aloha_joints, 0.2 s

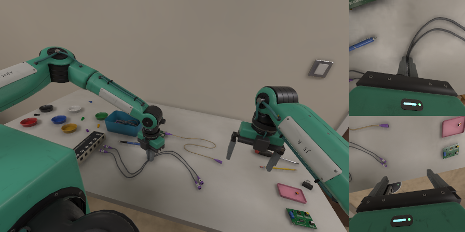R joints 105 81 -88 113 -81 105 -148, 461 -470 987, 0 0 -100, 0 -100 0, 110. L joints 104 -1 -114 90 104 -66 66, 515 -114 812, 1 0 -100, -32 -95 0, 7. Torso joints 518. Base. Camera 15 -333 1346, 84 22 -50, 31 -95 10
[1.817, -0.015, -1.996, 1.576, 1.821, -1.147, 1.159, 0.06, 1.834, 1.421, -1.529, 1.966, -1.416, 1.833, -2.576, 1.00, 0.518, 0.000, 0.000, 0.000]

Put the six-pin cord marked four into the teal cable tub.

[1.852, 0.000, -1.958, 1.588, 1.849, -1.187, 1.153, 0.06, 1.835, 1.422, -1.529, 1.967, -1.416, 1.833, -2.575, 1.00, 0.518, 0.000, 0.000, 0.000]
